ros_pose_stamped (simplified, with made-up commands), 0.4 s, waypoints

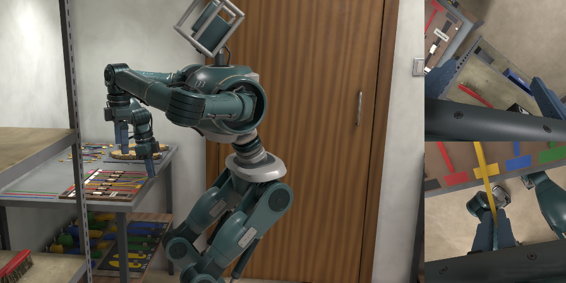R 275 -34 61, -15 8 -99, -45 -89 0, 7. L 401 162 231, 0 0 -100, 0 100 0, 110. Base. Camera 582 1465 582, -33 -91 -26, -94 34 0
right_pose: {position: {x: 0.2748, y: -0.0338, z: 0.0607}, orientation: {x: -0.969, y: 0.231, z: 0.083, w: 0.021}}
right_gripper: {position: 0.0074}
left_pose: {position: {x: 0.4011, y: 0.1616, z: 0.2307}, orientation: {x: 0.000, y: 1.000, z: 0.000, w: 0.000}}
left_gripper: {position: 0.1100}
base: {forward: 0.0000, left: 0.0000, turn_left: 0.000}

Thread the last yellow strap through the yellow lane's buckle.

right_pose: {position: {x: 0.2541, y: -0.0234, z: 0.0523}, orientation: {x: -0.970, y: 0.231, z: 0.073, w: 0.019}}
left_pose: {position: {x: 0.4011, y: 0.1612, z: 0.2303}, orientation: {x: 0.000, y: 1.000, z: 0.000, w: 0.000}}
base: {forward: 0.0001, left: 0.0001, turn_left: 0.000}
